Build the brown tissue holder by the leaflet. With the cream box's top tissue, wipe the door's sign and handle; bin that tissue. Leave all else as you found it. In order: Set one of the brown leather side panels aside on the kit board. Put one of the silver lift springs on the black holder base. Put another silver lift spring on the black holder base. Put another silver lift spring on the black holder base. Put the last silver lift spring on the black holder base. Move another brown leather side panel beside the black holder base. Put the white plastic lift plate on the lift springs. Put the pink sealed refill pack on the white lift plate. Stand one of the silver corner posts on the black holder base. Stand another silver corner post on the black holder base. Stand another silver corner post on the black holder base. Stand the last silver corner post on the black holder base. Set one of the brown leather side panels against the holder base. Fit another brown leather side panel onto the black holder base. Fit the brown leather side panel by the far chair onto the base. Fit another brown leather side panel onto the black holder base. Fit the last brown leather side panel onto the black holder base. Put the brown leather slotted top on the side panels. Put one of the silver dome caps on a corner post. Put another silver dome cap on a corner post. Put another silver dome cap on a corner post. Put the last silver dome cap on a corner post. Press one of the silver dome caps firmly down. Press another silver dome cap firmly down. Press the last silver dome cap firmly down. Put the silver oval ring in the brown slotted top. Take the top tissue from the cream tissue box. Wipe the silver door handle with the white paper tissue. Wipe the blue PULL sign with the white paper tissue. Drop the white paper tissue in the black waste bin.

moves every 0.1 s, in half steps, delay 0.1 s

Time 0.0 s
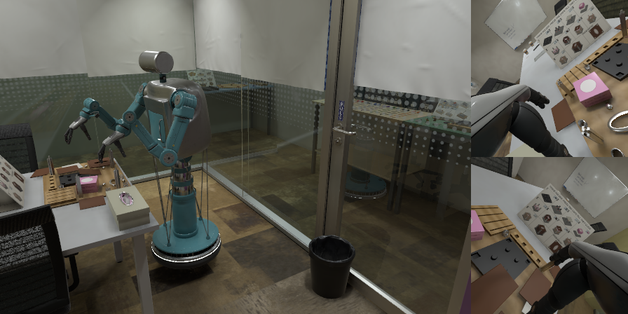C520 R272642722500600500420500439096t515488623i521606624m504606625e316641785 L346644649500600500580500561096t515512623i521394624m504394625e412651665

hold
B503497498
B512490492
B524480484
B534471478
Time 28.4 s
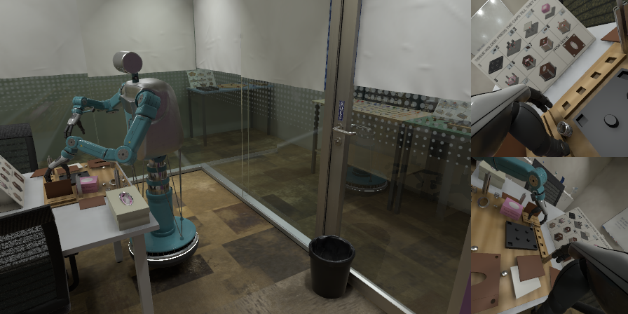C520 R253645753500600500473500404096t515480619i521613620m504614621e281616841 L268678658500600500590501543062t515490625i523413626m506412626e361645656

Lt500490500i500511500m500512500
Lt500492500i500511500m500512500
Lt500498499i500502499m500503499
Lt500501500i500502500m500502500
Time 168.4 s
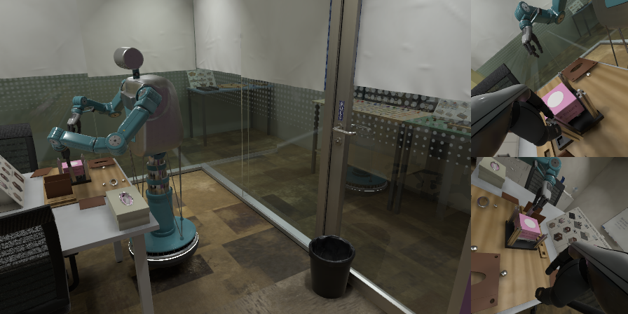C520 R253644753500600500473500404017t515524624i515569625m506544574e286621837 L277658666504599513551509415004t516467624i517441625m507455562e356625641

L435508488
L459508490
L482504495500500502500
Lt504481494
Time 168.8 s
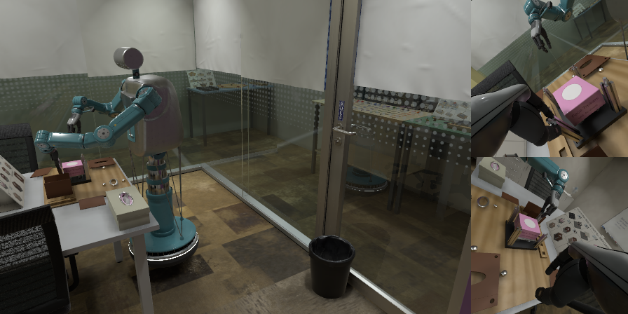C520 R253644753500600500473500404017t515524624i515569625m506544574e286621837 L265660665505599516550511414004t516467624i517441625m507455562e341616648

hold
hold
L500504500500494502500
L500506500500490506500
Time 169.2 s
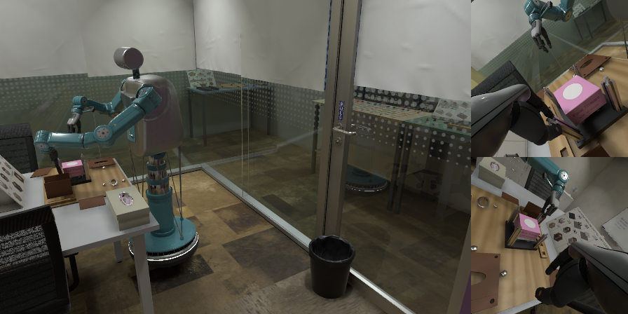C520 R253644753500600500473500404017t515524624i515569625m506544574e286621837 L264660665503599516551512415004t517467624i517441625m507455562e341617648

L502508500
L502508500
L500504500
L500502498
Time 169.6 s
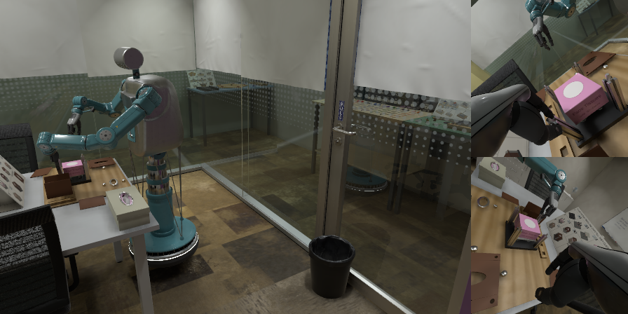C520 R253644753500600500473500404017t515524624i515569625m506544574e286621837 L264661665501599516554513417004t517467624i517441625m507455562e343619647

L500502496
L498502496
L498504500
L500504504498498500500
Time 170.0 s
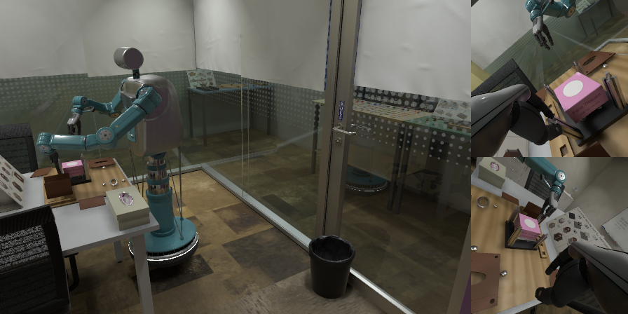C520 R253644753500600500473500404017t515524624i515569625m506544574e286621837 L264662664501599516554513417004t517467624i517441625m507455562e343619647

hold
L502504500498500500500
hold
hold
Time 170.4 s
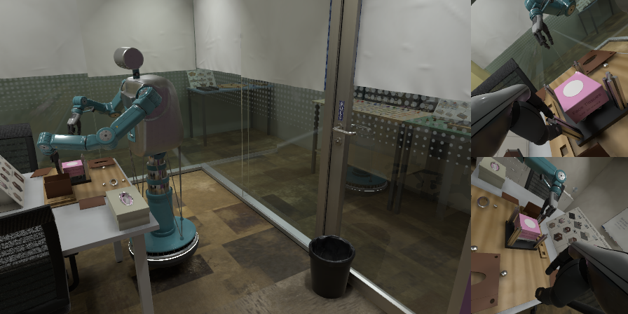C520 R253644753500600500473500404017t515524624i515569625m506544574e286621837 L264662664500599515554512417004t517467624i517441625m507455562e343619647

L502498500
L500492500
L500492500
hold
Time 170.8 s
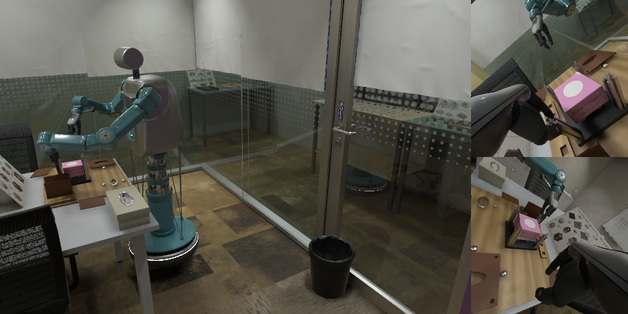C520 R253644753500600500473500404017t515524624i515569625m506544574e286621837 L264661664501599515554512417004t517467624i517441625m507455562e344619647

L500498500
hold
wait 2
L500498500500506500500
L498498500502512500500
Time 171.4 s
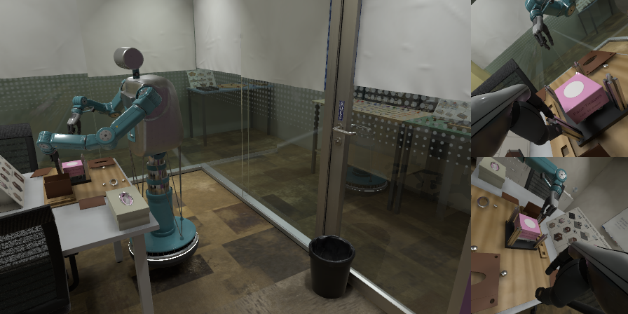C520 R253644753500600500473500404017t515524624i515569625m506544574e286621837 L264661664501599515554512417004t517467624i517441625m507455562e344619647

L498500500502510500500
L500504500
L500506500
L500504498
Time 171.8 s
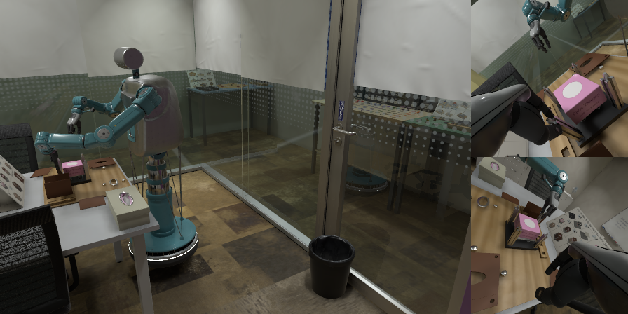C520 R253644753500600500473500404017t515524624i515569625m506544574e286621837 L264661664501599516549513414004t517467624i517441625m507455562e341617648

L498502496
hold
L500504500498500502500
L502506502496500502500t501481493
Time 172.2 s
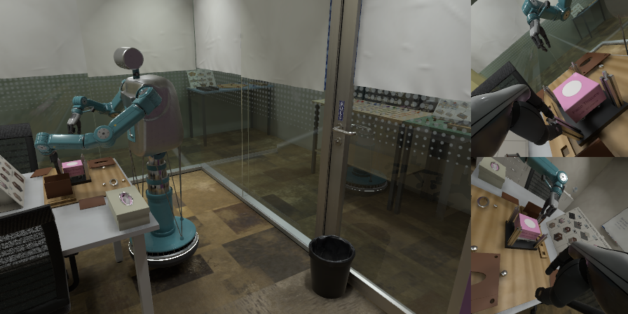C520 R253644753500600500473500404017t515524624i515569625m506544574e286621837 L264661664501599515549513414004t517467624i517441625m507455562e341617648

L502504502
hold
hold
L502504508492500500500
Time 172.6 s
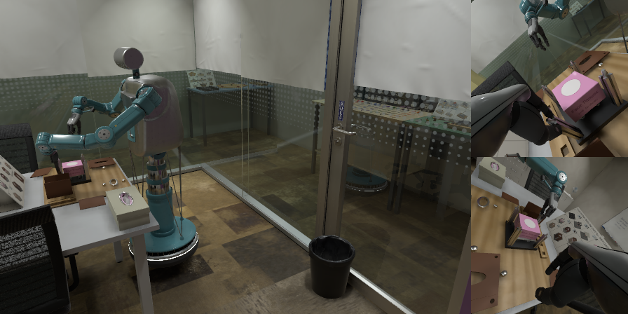C520 R253644753500600500473500404017t515524624i515569625m506544574e286621837 L264662664501599514549512413004t517467624i517441625m507455562e342618648

L505506516486500503500
L505508520484500505500
L505506518484500505500
L505506514488500503500
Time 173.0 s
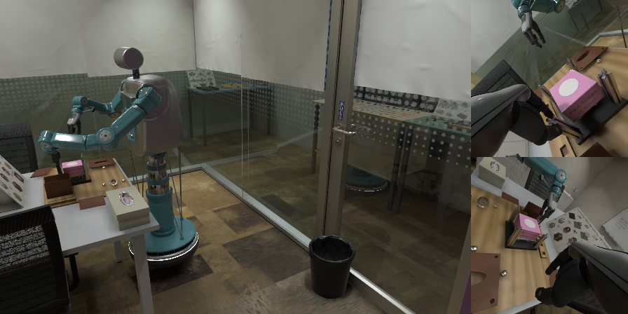C520 R253644753500600500473500404017t515524624i515569625m506544574e286621837 L265663666499600506549506413004t517467624i517441625m507455562e344620648

L502504508
L500502504498500500500
hold
hold
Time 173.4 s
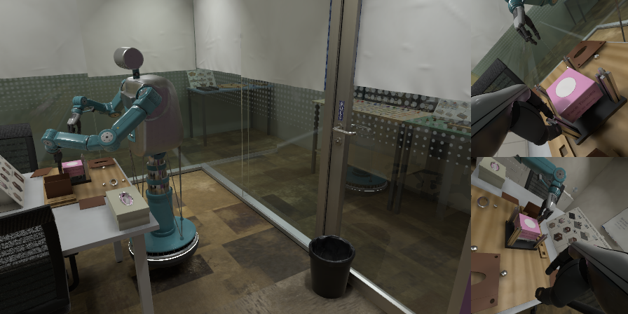C520 R253644753500600500473500404017t515524624i515569625m506544574e286621837 L265664668497600500549501413004t517467624i517441625m507455562e345622648

L500500500
Lt501486495i501514495
Lt500495499i500505499
Lt500501500i500499500
Lt500501500i501499500
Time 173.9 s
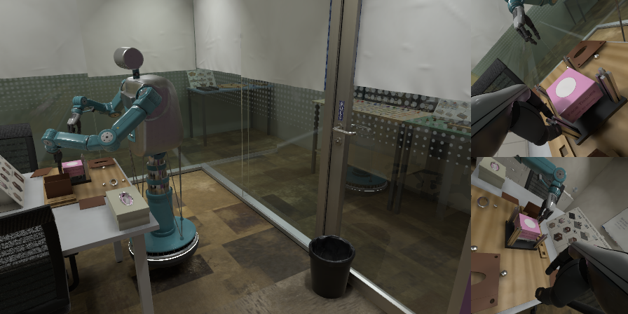C520 R253644753500600500473500404017t515524624i515569625m506544574e286621837 L265664668497600500549501413005t516468624i516440626m507455562e345622648

Lt500501500i500498500
Lt500502500i500498500
Lt500505500i500494500m500501502
Lt500507500i500493500m500501506
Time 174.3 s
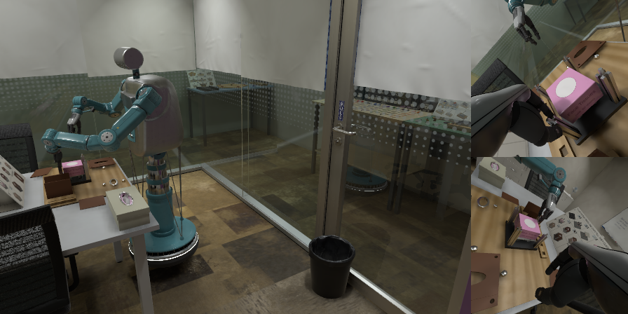C520 R253644753500600500473500404017t515524624i515569625m506544574e286621837 L265664668497600500549501413008t516469625i516438626m507455562e345622648

Lt499505500i499495500
Lm499500506
Lm499500506
hold
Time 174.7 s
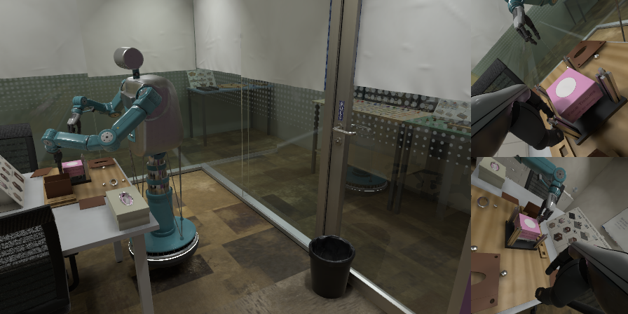C520 R253644753500600500473500404017t515524624i515569625m506544574e286621837 L265664668497600500549501413017t516475625i516431626m507456568e345622648

Lm500501503
Lm500500502
hold
hold
L500476500
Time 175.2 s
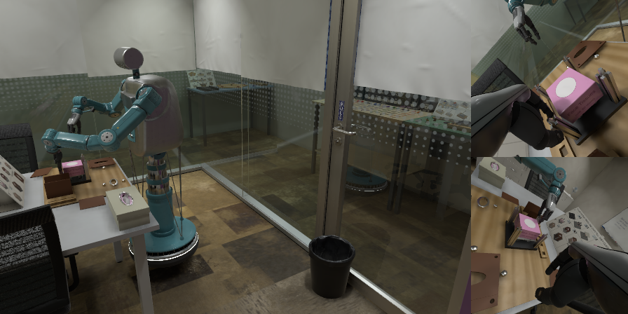C520 R253644753500600500473500404017t515524624i515569625m506544574e286621837 L265664668497600500549501413017t515476625i516431626m506456574e345622648

L500452496
L499448478496500498500
L497460454492500492500
L494486430487500489500
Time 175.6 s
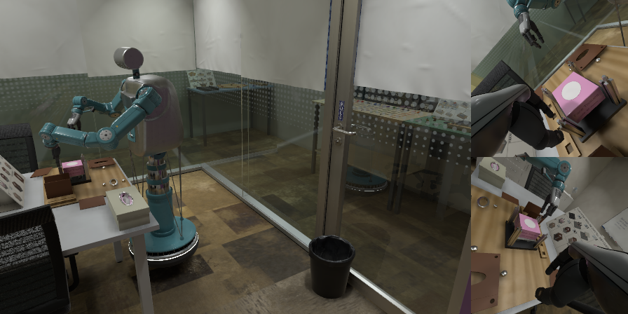C520 R253644753500600500473500404017t515524624i515569625m506544574e286621837 L265656665498600498549499413017t515476625i516431626m506456574e345619646

L491512416483498487500
L494534436487498491500
L498542464492500494500
L499532486
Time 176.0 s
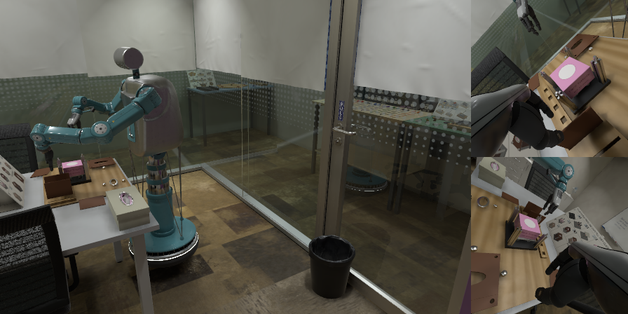C520 R253644753500600500473500404017t515524624i515569625m506544574e286621837 L264659651506599490549488414017t515476625i516431626m506456574e340611645

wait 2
L500500500
Li499499500
Lt500504501i500494501m500500505
Lt499515502i500483502m499498520
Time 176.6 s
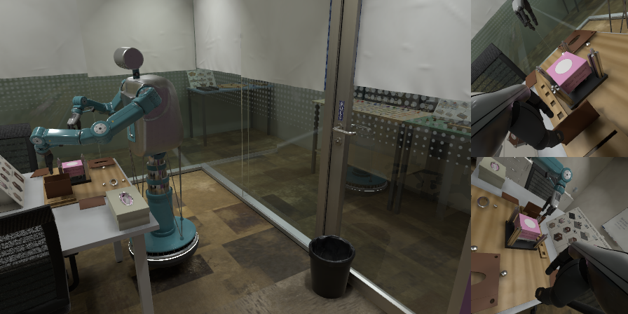C520 R253644753500600500473500404017t515524624i515569625m506544574e286621837 L264662650507599488548486414017t515476625i516431626m506456574e339611646

Lt500527500i503473500m498478542
Lt500530498i504474498m498445544
Lt500523497i504481497m499447530
Li503489497m500461509
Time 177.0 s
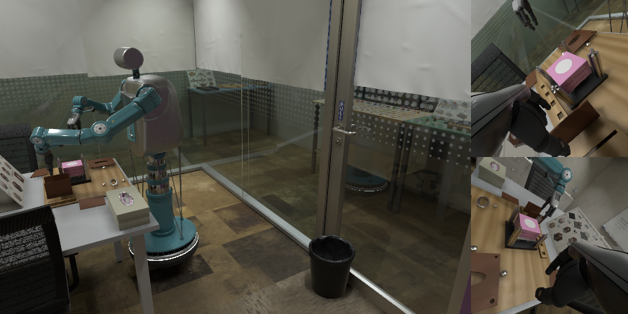C520 R253644753500600500473500404017t515524624i515569625m506544574e286621837 L264662650507599488549486414064t515500626i518405627m504436617e339611646

Li502495499m500482500
Lm500491499
hold
hold
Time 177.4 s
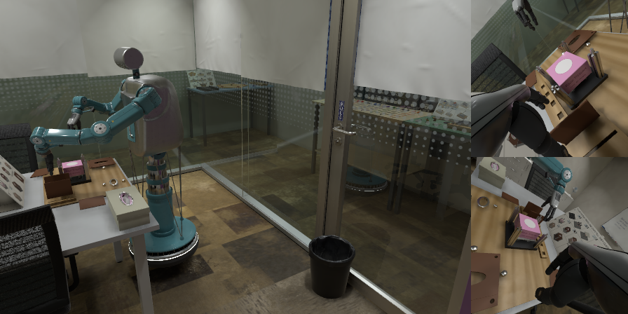C520 R253644753500600500473500404017t515524624i515569625m506544574e286621837 L264662650507599488549486414096t515512623i521394624m504395625e339611646

hold
Lt500493501i500506501m500502500
Lt500488501i500512501m500508500
Lt500485501i500515501m500512500
Lt500487500i500513500m500512500
